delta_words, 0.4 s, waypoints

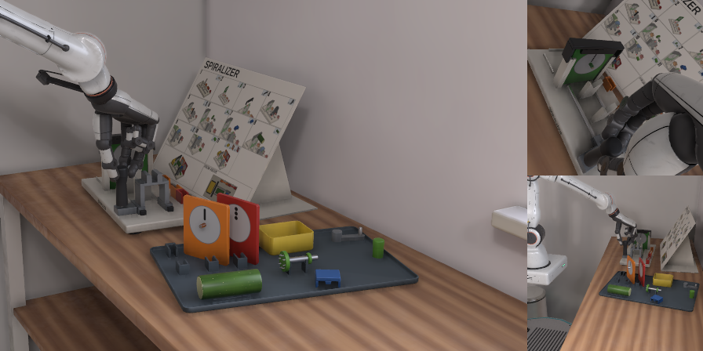R -292 509 1723, -1 100 0, 49 0 87, 20, tips 22 45 176, 33 87 178, 9 87 178, -14 61 80, -31 59 72. Base. Camera 1450, 1 29 96, 100 -2 0

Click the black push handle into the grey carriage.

R left 2 down 3 cw 17 tipright 1 close 15t501506499i499495498m500498499r500500500l501500500
